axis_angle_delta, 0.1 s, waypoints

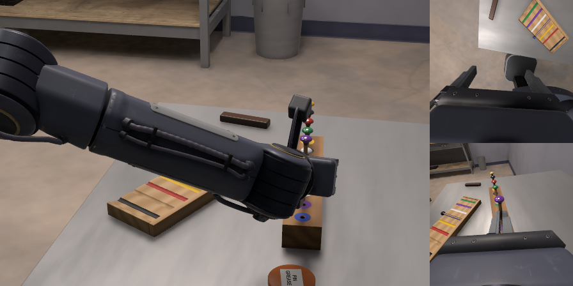R 701 21 108, 14 90 -41, 99 -15 0, 4. L 400 335 310, 0 0 -100, 0 -100 0, 110. Camera 705 -888 607, -13 88 -45, 99 14 -1

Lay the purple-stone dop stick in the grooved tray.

right position: -1.4 0.2 1.7; rotation: -0.78 -0.34 0.53 6.6; gripper: 0.0
left position: 0.0 0.0 0.0; rotation: 0.36 -0.93 -0.01 0.1
